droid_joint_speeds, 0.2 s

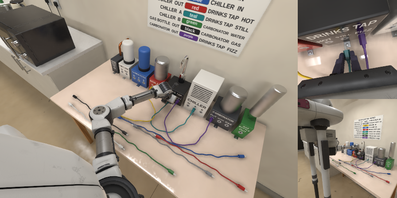R joints -61 81 92 86 -68 -64 -29, 883 168 57, 44 0 -90, 1 -100 0, 18. Torso joints 679. Base. Camera 267 -66 829, 54 35 -76, 57 -82 3

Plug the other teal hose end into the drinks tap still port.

[0.06, 0.00, -0.01, -0.07, 0.00, 0.00, 0.01, 1.00, 0.000, 0.000, 0.000, 0.00]
